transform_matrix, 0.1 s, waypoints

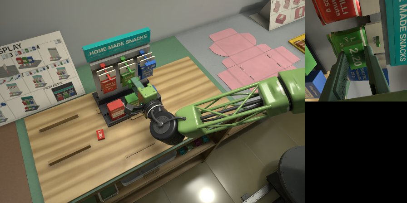R 1210 92 229, 65 -74 -14, 9 -11 99, 27. Base. Camera 1066 561 806, 8 -57 -82, -98 -21 5
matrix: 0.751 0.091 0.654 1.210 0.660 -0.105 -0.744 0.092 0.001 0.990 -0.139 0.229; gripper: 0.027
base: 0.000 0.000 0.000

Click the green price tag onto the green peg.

matrix: 0.756 -0.022 0.655 1.213 0.655 0.024 -0.755 0.088 0.000 0.999 0.033 0.257; gripper: 0.016
